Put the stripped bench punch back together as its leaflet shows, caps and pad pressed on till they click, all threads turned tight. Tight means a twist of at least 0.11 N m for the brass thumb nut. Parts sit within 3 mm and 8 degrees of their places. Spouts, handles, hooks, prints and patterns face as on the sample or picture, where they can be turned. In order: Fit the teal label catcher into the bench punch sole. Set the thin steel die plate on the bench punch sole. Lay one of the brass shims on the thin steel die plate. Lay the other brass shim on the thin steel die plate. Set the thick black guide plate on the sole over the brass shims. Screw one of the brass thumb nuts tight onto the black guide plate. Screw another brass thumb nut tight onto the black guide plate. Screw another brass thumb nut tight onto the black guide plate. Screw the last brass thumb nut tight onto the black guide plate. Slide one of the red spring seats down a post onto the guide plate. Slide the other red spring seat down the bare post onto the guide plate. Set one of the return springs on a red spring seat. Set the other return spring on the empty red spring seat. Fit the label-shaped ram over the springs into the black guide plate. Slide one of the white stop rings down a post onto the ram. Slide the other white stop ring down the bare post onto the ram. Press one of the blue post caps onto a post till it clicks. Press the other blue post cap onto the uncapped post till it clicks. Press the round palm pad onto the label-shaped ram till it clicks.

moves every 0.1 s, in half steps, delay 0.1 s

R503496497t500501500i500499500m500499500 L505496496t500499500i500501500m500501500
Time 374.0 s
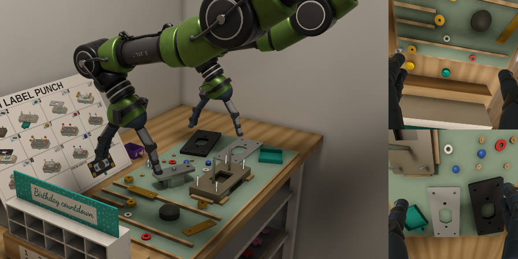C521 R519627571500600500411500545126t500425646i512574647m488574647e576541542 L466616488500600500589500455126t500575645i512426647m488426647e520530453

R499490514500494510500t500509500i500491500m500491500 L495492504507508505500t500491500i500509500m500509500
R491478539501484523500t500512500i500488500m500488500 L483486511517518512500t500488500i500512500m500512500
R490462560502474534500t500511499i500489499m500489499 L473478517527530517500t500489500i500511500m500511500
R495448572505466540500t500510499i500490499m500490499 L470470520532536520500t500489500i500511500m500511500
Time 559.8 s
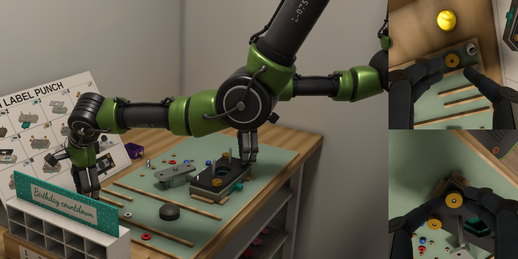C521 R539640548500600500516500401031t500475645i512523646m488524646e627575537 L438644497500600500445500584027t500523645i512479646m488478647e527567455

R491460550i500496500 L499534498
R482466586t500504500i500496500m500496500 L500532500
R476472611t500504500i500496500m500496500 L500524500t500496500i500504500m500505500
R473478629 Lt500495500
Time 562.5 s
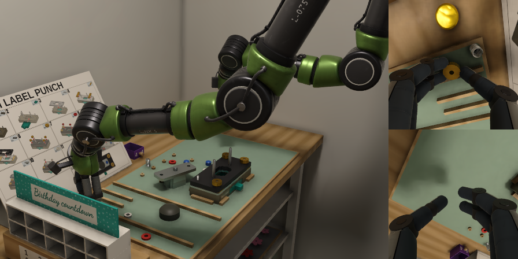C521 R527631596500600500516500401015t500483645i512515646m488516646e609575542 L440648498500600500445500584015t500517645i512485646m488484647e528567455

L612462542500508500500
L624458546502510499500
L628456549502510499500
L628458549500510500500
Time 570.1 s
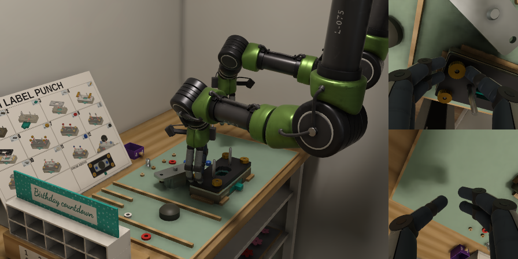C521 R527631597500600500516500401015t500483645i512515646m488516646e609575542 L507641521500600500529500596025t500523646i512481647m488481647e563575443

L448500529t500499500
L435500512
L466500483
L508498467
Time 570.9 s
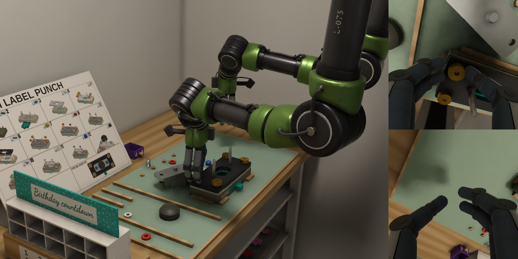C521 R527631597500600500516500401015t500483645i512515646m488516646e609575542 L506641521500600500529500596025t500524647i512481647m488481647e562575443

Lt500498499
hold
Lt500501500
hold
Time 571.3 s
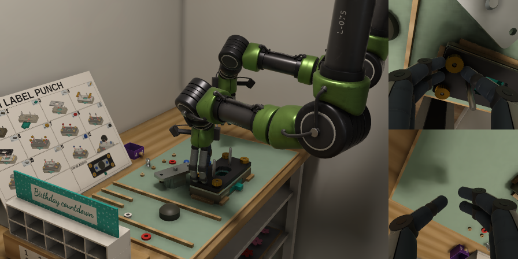C521 R527631597500600500516500401015t500483645i512515646m488516646e609574542 L508641522500600500529500596021t500519645i512481647m488481647e563575443

L500498507
L490498522
L472498527
L448498515
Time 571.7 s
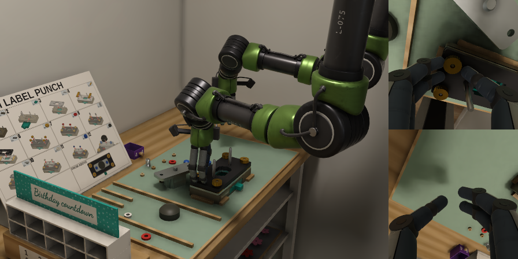C521 R528631596500600500516500401015t500483645i512515646m488516646e609574542 L508641523500600500529500596023t500520645i512479647m488481647e562575444

L455498492
L487498471
L533500466m500504499
L566500478m500501500
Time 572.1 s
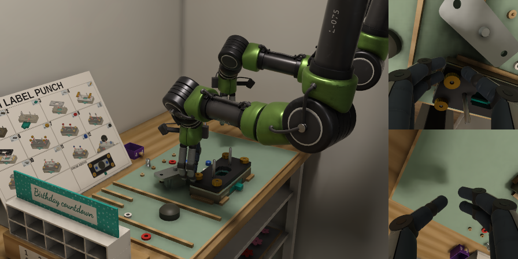C521 R527631597500600500516500401015t500483645i512515646m488516646e608574542 L501641523500600500529500596022t500520645i512481647m488480647e559575447

L558500502
L516500526t500495499
L469498533t500497499
L436498522t500499500
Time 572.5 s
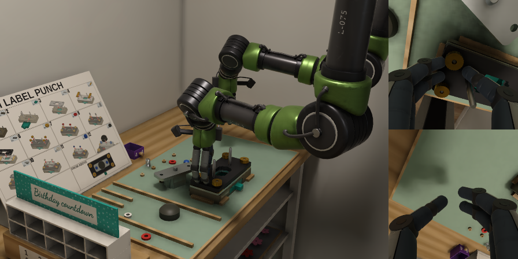C521 R528630596499600500516500401015t500483645i512515646m488516646e609574542 L509641522500600500529500596023t500521646i512480647m488481647e563575443

L447500497
L485498472i500503499
L534500463i500501500
L567498476
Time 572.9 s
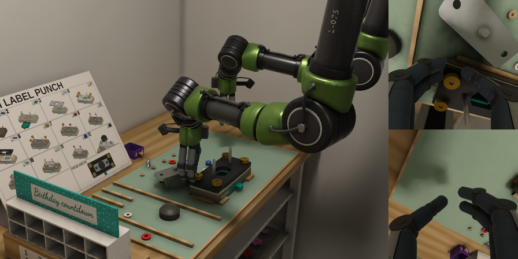C521 R527631597500600500516500401015t500483645i512515646m488516646e608574542 L501641523501600500529500596022t500520646i512481647m488480647e559575447

L558500502
L516500526
L467500534t500497499
L436498522t500499500
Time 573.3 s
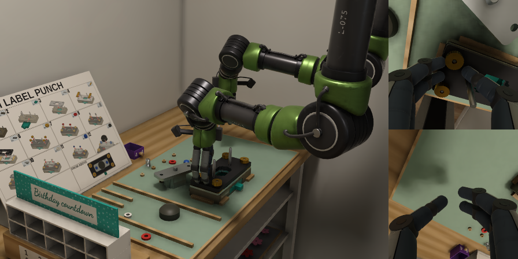C521 R528630596499600500516500401015t500483645i512515646m488516646e609574542 L509641522500600500529500596023t500520646i512480647m488481647e563575443

L447500497
L485498472t500501500i500503499
L535500465i500501499
L568498477
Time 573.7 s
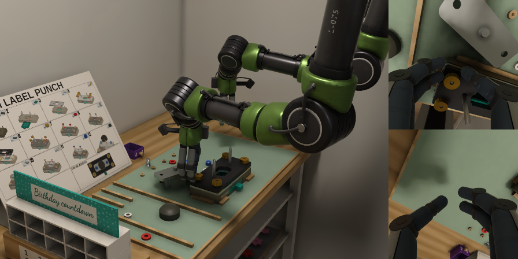C521 R527631597500600500516500401015t500483645i512515646m488516646e608574542 L501641523501600500529500596022t500520646i512481647m488480647e559575447

L559498501
L516500526t500495499
L467498534
L434500522t500499500i500501500
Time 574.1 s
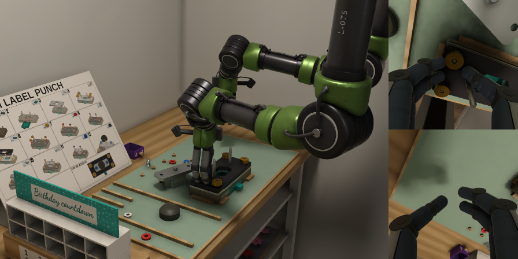C521 R528630596499600500516500401015t500483645i512515646m488516646e609574542 L510641522500600500529500596023t500521646i512480647m488481647e563575443

L447500497i500505499
L485498472
L535500465m500503499
L567498476
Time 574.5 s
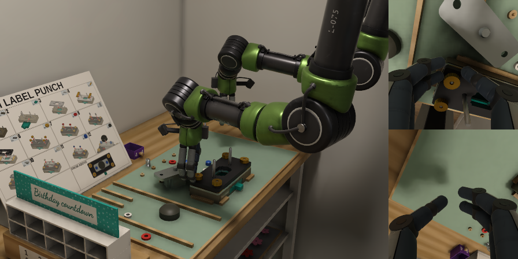C521 R527631597500600500516500401015t500483645i512515646m488516646e608574542 L501641524501600500529500596023t500520646i512480647m488479647e559575447

L561498500
L517500525
L467498534t500498499
L435500523i500501500
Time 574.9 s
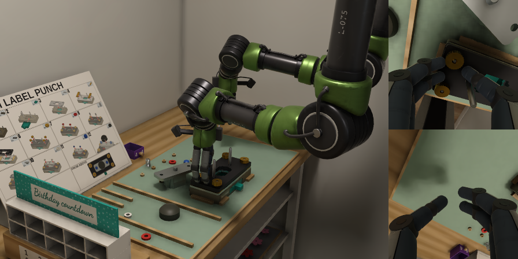C521 R528630596499600500516500401015t500483645i512515646m488516646e609575542 L510641522500600500529500596023t500520646i512480647m488481646e563575442

L447500497i500505499
L485498472
L529498466i500501500
L550498482m500501500
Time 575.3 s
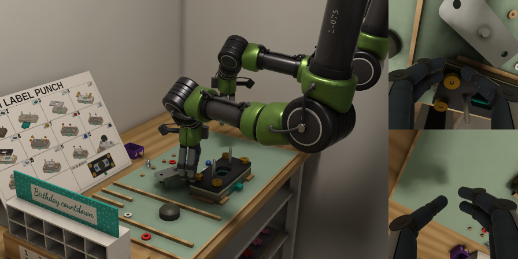C521 R527631597500600500516500401015t500483645i512515646m488516646e608574542 L501641523501600500529500596022t500519645i512481647m488480647e559575447

L548498499t500499500
hold
Lt500496500
Lt500499500
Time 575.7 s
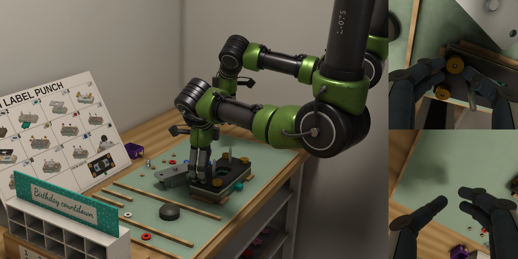C521 R528631597499600500516500401015t500483645i512515646m488516646e609574542 L508641521500600500529500596023t500521646i512481647m488481646e563575443

hold
hold
L493500504t500504500i500496500m500496500
L484500508500496500500t500503500m500497500
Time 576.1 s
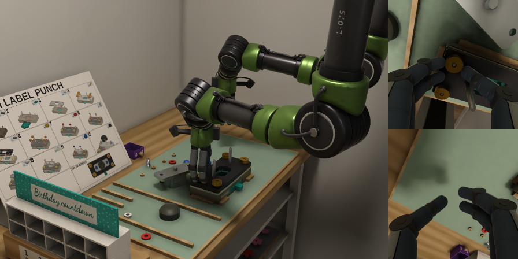C521 R527631597500600500516500401015t500483645i512515646m488516646e609574542 L508641522500600500529500596022t500520646i512481647m488481646e563575443

L484500508500476500500
L489500505500452500500i500499500
L497500502500430500500i500501500
L500500500500416500500t500501500i500501500
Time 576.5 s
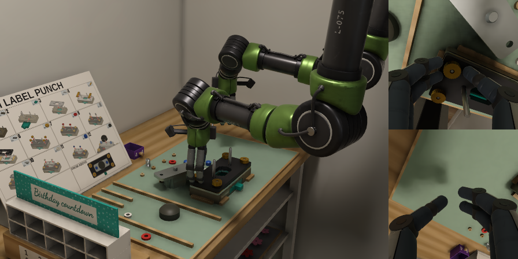C521 R527631597500600500516500401015t500483645i512515646m488516646e609574542 L506641523501600500517500598027t500523646i512477647m488478647e562575444

L502500499501416502500
L502500499501426502500
L502500499501450502500
hold
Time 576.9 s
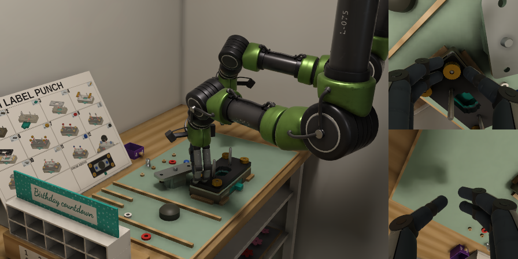C521 R528631597500600500516500401015t500483645i512515646m488516646e609574542 L506641523501600500471500596028t500523645i512478647m488478646e565575440

hold
hold
hold
hold
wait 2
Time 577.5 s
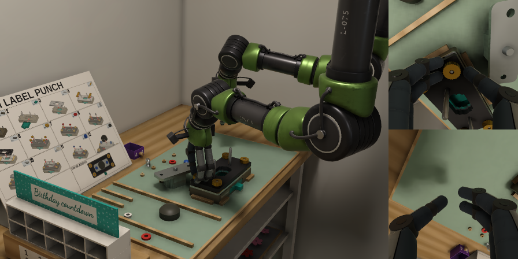C521 R527631597500600500516500401015t500483645i512515646m488516646e609574542 L506641523500600500460500592028t500523645i512478647m488478646e566575439

hold
L502500499
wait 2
L499502498t500492500i500509500m500508500
L496502498500498500500t500496499i500503499m500502500
Lt500487495i500511496m500509497
Lt500478489i500518492m500516493
Lt500471484i500524489m500522490
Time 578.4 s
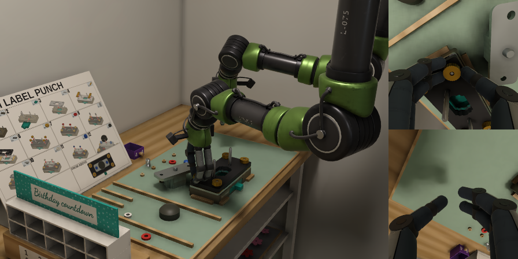C521 R527631596500600500516500401015t500483645i512515646m488516646e609574542 L505642523501600500460500592019t500518645i512481646m488482646e566575439

L502500499500502500500t500474485
Lt500473485i500525489m500524490
hold
hold
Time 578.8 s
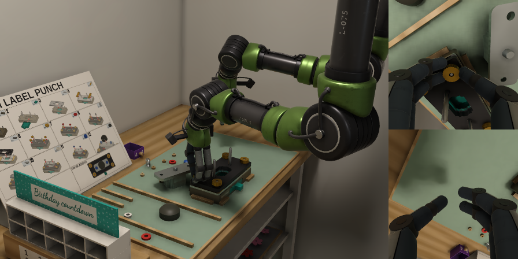C521 R527631597500600500516500401015t500483645i512515646m488516646e609574542 L505642523501600499460501592015t500515643i512483646m488483645e565575440

L503498501503522501500
L503498501503546501500
L503498501503562501500
L504498500503568501500
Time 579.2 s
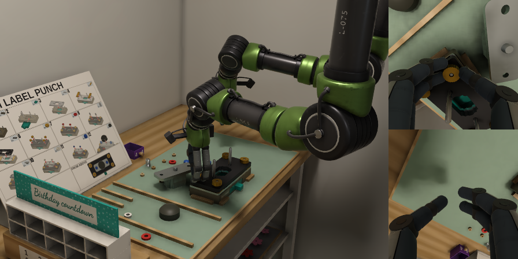C521 R527631597500600500516500401015t500483645i512515646m488516646e609574542 L505642523500600499475501597015t500515643i512484646m488483645e565575440

L504498500503570501500
L504498500502572499500
L504498500502572499500
L502498499502572499500
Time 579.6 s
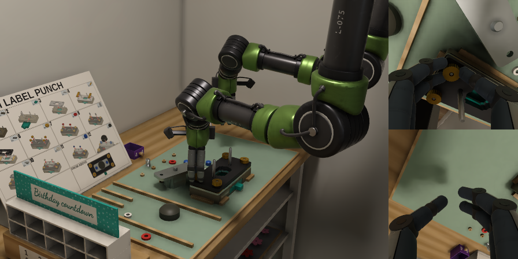C521 R527631597500600500516500401015t500483645i512515646m488516646e609574542 L505642523500600499515501599015t500516643i512483646m488484645e562575443

L500500500502570499500
L500498500502566499500i500526487m500521490
L499498498502548499500
hold
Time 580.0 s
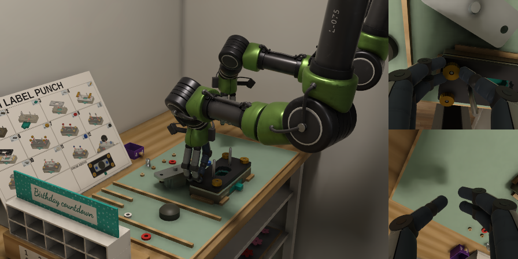C521 R528631597500600500516500401015t500483645i512515646m488516646e609574542 L506642523500600499551500586015t500515643i512481647m488485645e558575447

hold
Lt500473486i500529486m500520491
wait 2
L497498499503504501500t500486494i500516494m500510496
L499498498t500499500i500500501m500500501
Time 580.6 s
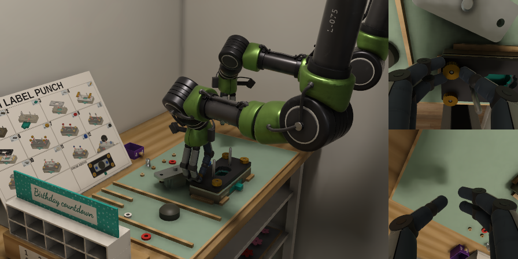C521 R528631597500600500516500401015t500483645i512515646m488516646e609574542 L506642523501600499557500582015t500516643i512480647m488486645e557575449

L499498498501502502500t500501500i500498500m500498500
L499498498500498500500t500502500i500497500m500497500
L499496498t500502499i500496499
Li500497500
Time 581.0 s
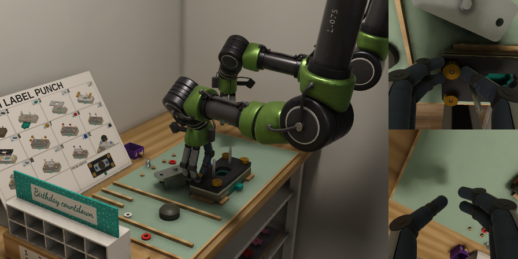C521 R527631597500600500516500401015t500483645i512515646m488516646e609574542 L506642523500600500558500582020t500518644i512479647m488483645e557575448

L501494497m500499499
hold
hold
hold
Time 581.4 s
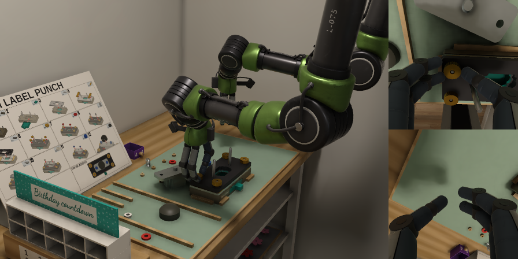C521 R527631597500600500516500401015t500483645i512515646m488516646e609574542 L506641523500600500557500582024t500520643i512476647m488482645e557575448

hold
L502502499
L502504499500494500500t500505503i500501500m500496502
L502504499500466500500t500501502i500504499m500499502
L500502500500432500500t500496500i500507498m500503500
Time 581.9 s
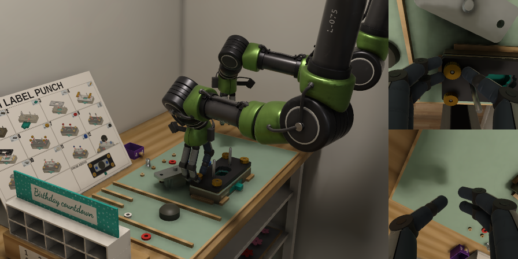C521 R527631597500600500516500401015t500483645i512515646m488516646e609574542 L506641523500600500555500583027t500522644i512476647m488480646e557575448

L499500498500398500500t500501501i500501500m500499501
L501500497500378500500
L502500499501378502500t500504502
L500502500502392503500t500503501
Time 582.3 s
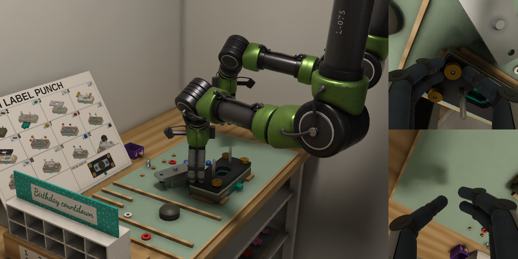C521 R527631597500600500516500401015t500483645i512515646m488516646e609574542 L506641523501600499510501600024t500521645i512479646m488480647e562575443

L499502503502428503500t500503501m500499500
L499502503501462502500
Lt500501500
L502502499t500499500
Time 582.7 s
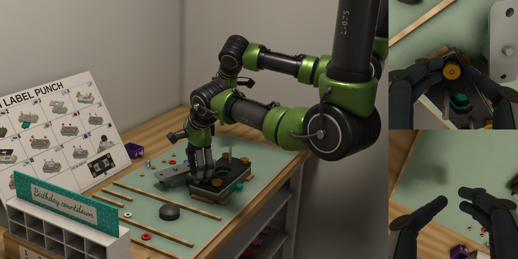C521 R527631597500600500516500401015t500483645i512515646m488516646e608574542 L505641523501600500461500592029t500524646i512478647m488478647e566575439

Lt500499499
Lm500501500
L501502497t500491500i500505500m500509500
L500504496t500489500i500508500m500511500
Lt500498499i500503499m500502499
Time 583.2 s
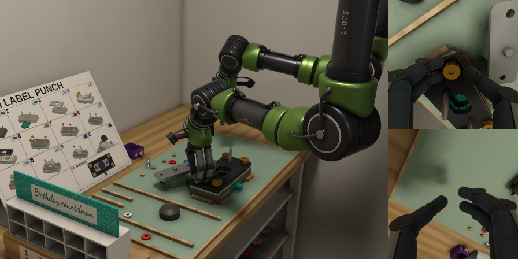C521 R527631597500600500516500401015t500483645i512515646m488516646e609574542 L505641523500600500460500592025t500521645i512479647m488479647e566575439

Lt500490494i500510495m500507496
Lt500478487i500519491m500516492
Lt500471483i500525489m500522490
L502500499m500521491
